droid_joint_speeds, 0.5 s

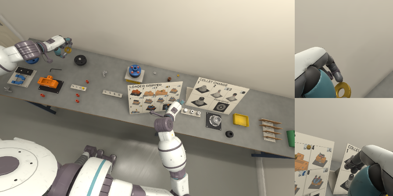R joints 4 65 19 134 24 -81 60, 567 -517 246, 30 -17 -94, 81 -48 35, 119, tips 21 -14 152, 30 130 154, 6 130 155. L joints 123 69 -102 117 56 -48 52, 737 285 353, 32 -7 -95, -92 20 -33, 22, tips 23 -28 134, 25 -86 136, 9 -55 79. Torso joints 520. Base. Camera 226 -303 1169, 37 -2 -93, 24 -97 11

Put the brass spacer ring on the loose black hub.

[0.00, 0.00, 0.00, 0.00, 0.00, 0.00, 0.00, 0.00, 0.000, 0.000, 0.000, 0.000, 0.000, 0.000, 0.000, 0.000, 0.000, 0.00, 0.00, 0.00, 0.00, 0.00, 0.00, 0.00, 0.94, 0.000, 0.000, 0.000, 0.000, 0.000, 0.000, 0.000, 0.000, 0.000, 0.000, -0.031, 0.038, 0.067]
